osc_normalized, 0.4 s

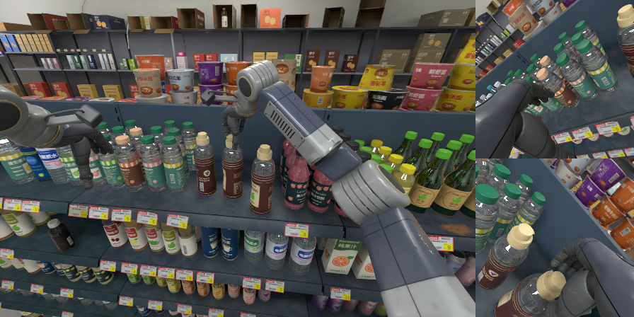R 690 -78 214, 14 3 -99, 97 17 14, 53, tips 15 13 124, 21 81 126, 4 80 125, -12 80 122, -28 81 109. L 565 249 223, 21 0 -98, -98 0 -21, 96, tips 15 12 123, 21 -106 124, 4 -106 125, -13 -107 122, -28 -104 102. Camera 126 -13 458, 87 -13 -48, -15 -99 0

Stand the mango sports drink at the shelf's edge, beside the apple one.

[-0.003, 0.002, -0.044, 0.000, 0.000, 0.000, 0.17, 0.001, 0.031, 0.000, 0.001, -0.046, 0.000, 0.000, -0.037, 0.000, 0.000, -0.037, 0.000, -0.001, -0.044, 0.000, -0.002, 0.000, 0.001, 0.000, 0.000, 0.000, -1.00, 0.000, 0.000, 0.000, 0.000, 0.000, 0.000, 0.000, 0.000, 0.000, 0.000, 0.000, 0.000, 0.000, 0.000, 0.000]
